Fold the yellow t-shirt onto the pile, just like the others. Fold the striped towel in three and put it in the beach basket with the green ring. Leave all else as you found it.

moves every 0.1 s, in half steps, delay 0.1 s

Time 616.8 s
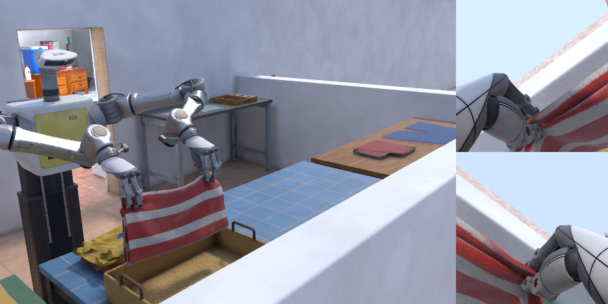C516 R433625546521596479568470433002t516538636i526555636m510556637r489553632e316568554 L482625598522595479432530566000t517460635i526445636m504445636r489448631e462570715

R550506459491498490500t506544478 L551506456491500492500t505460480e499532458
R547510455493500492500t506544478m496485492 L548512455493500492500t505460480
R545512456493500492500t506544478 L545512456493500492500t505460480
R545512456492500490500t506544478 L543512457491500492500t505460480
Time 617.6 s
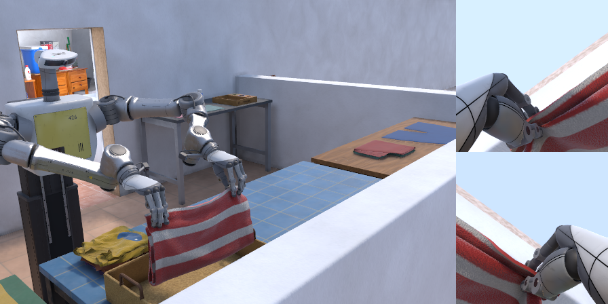C516 R454630527530590470565457437002t516537636i526555636m502556636r488552631e331581558 L503631578531590470435543563000t517460635i526444636m504445636r489448631e460583699

R511542488t506544479 L513540487497500497500t505460480
R509542489497500497500t506544478 L511542488t505460480e491540471
R511542488t506544478 L511544488t505460480e488536470
R511544488t506544478 L511542488497500497500t505460480
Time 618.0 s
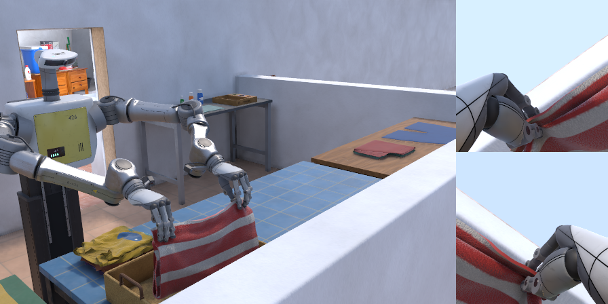C516 R458640524532590469564455438002t516538636i526555636m502556636r488552631e336588560 L507640575532590469436544562000t517460635i526445636m504445636r489448631e459590694

R506530494t506544479 L506530494t505460480
R499510498t506544479 Lt505460480
Rt506544478 L497496503500500500500t505460480
R494494502499500498500t506544478 Lt505460480
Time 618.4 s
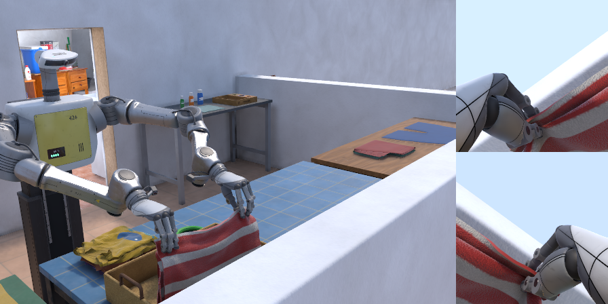C516 R459646522532589469564455438002t516538636i526555636m502556636r488552631e338594562 L509645573533589468436546562000t517460635i526445636m504445636r489448631e458596692

R496496501t506544478 Lt505460480
Rt506544479 Lt505460480
Rt506544479 Lt505460480
Rt506544478 Lt505460480
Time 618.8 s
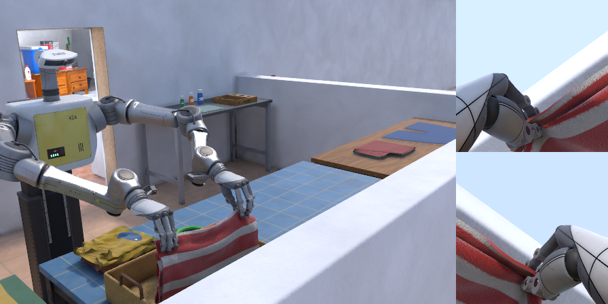C516 R459645522533589469564455438002t516538636i526555636m502556636r488552631e338594561 L509645573532589468436545562000t517460635i526445636m504445636r489448631e458596692

Rt506544478 Lt505460480
Rt506544478 Lt505460480
Rt506544478 Lt505460480
Rt506544479 Lt505460480
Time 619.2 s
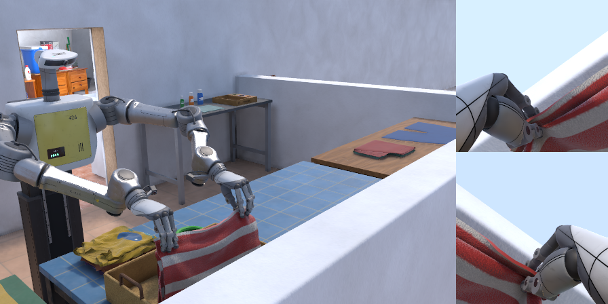C516 R459645522533589469564455438002t516538636i526555636m502556636r488552631e338594561 L509645573532589468436545562000t517460635i526445636m504445636r489448631e458596692

Rt506544479 Lt505460480
Rt506544478 Lt505460480
Rt506544478 Lt505460480
Rt506544478 Lt505460480
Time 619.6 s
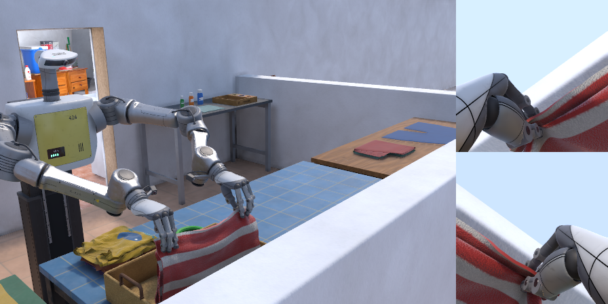C516 R459645522533589469564455438002t516538636i526555636m502556636r488552631e338594561 L509645573532589468436545562000t517460635i526445636m504445636r489448631e458596692

Rt506544478 Lt505460480
Rt506544478 Lt505460480
Rt506544479 Lt505460480
Rt506544479 Lt505460480
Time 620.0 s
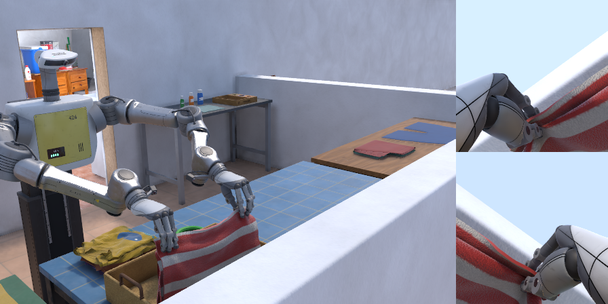C516 R459645522533589469564455438002t516538636i526555636m502556636r488552631e338594561 L509645573532589468436545562000t517460635i526445636m504445636r489448631e458596692

Rt506544478 Lt505460480
Rt506544478 Lt505460480
Rt506544478 Lt505460480
Rt506544478 Lt505460480
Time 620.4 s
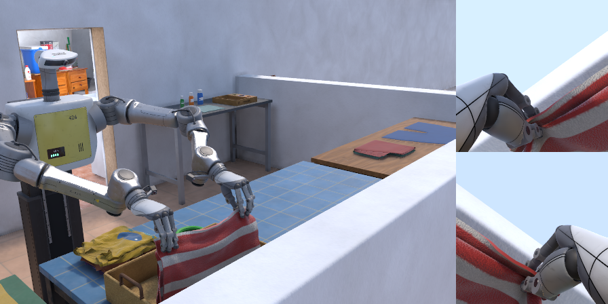C516 R459645522533589469564455438002t516538636i526555636m502556636r488552631e338594561 L509645573532589468436545562000t517460635i526445636m504445636r489448631e458596692

Rt506544478 Lt505460480
Rt506544478 Lt505460480
Rt506544479 Lt505460480
Rt506544478 Lt505460480
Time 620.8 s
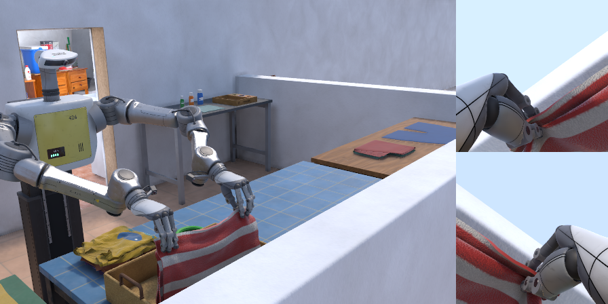C516 R459645522533589469564455438002t516538636i526555636m502556636r488552631e338594561 L509645573532589468436545562000t517460635i526445636m504445636r489448631e458596692

Rt506544478 Lt505460480
Rt506544478 Lt505460480
Rt506544478 Lt505460480
Rt506544478 Lt505460480
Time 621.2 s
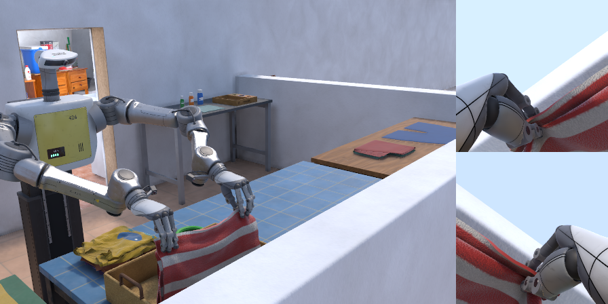C516 R459645522533589469564455438002t516538636i526555636m502556636r488552631e338594561 L509645573532589468436545562000t517460635i526445636m504445636r489448631e458596692

Rt506544478 Lt505460480
R496514501t506544479 L497514503t505460480
R494536502t506544478 L497536503t505460480
R494552502t506544478e512540511 L497552503t505460480
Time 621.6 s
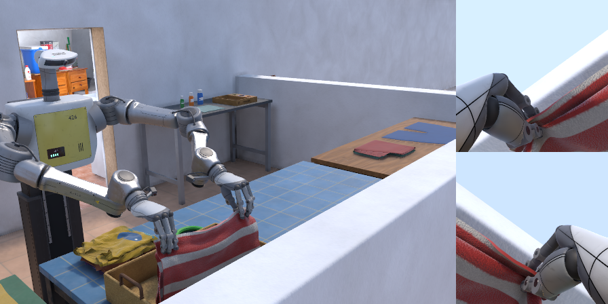C516 R459647522533589469564455438002t516538636i526555636m502556636r488552631e338595562 L508648573532589468436545562000t517460635i526445636m504445636r489448631e458597692

R494554502t506544478e514540512 L495554504t505460480
R485548513500500500500t506544478e502532506 L483548514503500501500t505460480
R469538529503500503500t506544478 L471538528505500503500t505460480
R459530536506500506500t506544479 L462530538506500504500t505460480
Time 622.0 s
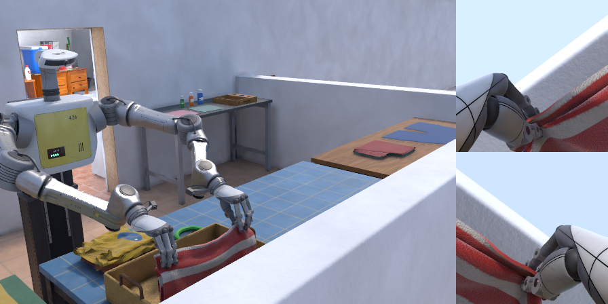C516 R457659524532589469564455438002t516538636i526555636m502556636r488552631e338602562 L507659575532590469436544563000t517460635i526445636m504445636r489448631e457604692

R457530537506500506500t506544479 L458530539506500506500t505460480e507504521
R463532535507500508500t506544479 L463530535507500508500t505460480e506498513
R469532527509500510500t506544478 L469532529509500510500t505460480
R471532526509500510500t506544478 L473532526509500510500t505460480
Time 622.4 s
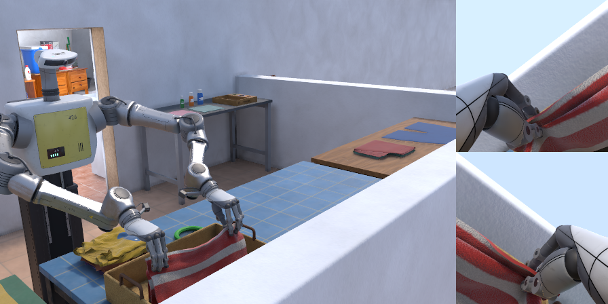C516 R449666532527592474566462436002t516537636i526555636m502556636r488551631e332603559 L499666583527592474434538564000t517460635i526445636m504445636r489448631e459605698

R471532526509500510500t506544478 L473530526509500510500t505460480
R471532526509500510500t506544478 L471530528509500510500t505460480
R471530526508500510500t506544478e500502500 L471530528509500510500t505460480
R474528523507500508500t506544478e503500501 L474530525509500508500t505460480
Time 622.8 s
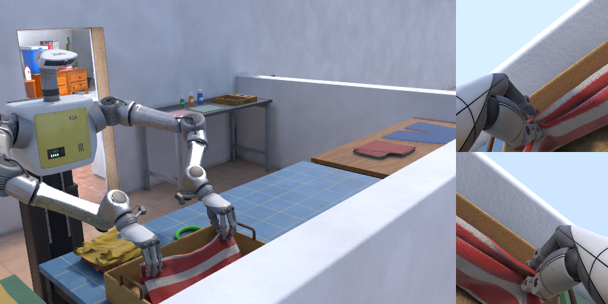C516 R443674537521596480569471433002t516537636i526555636m502555636r488551631e330604558 L493673589521596480431529567000t517460635i526445636m504445636r489448631e460605701

R479526519509500508500t506544478 L480530521509500508500t505460480
R478530518509500508500t506544478 L481528519509500508500t505460480
R480530517507500508500t506544478 L480528517509500508500t505460480
R480528517507500508500t506545478 L480528517507500508500t505460480e498500494
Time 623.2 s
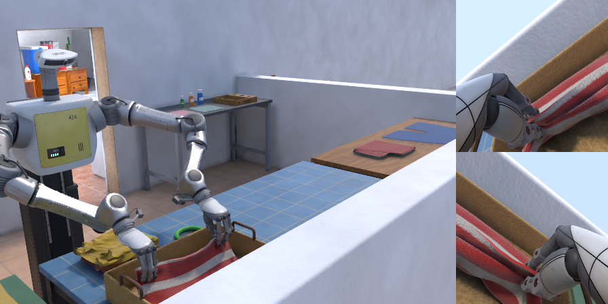C516 R439680542516598486570479432002t516537636i526555636m502555636r488551631e329604558 L488680593515598486430521568000t517460635i526445636m504446636r489448631e460605702

R481526519507500508500t506545478 L481528519507500508500t505460480
R482524516507500508500t506545478 L482522516506500506500t505460480
R485520513506500504500t506545478 L485520513506500504500t505460479
R487520511503500503500t506545478 L489520512506500504500t505460479
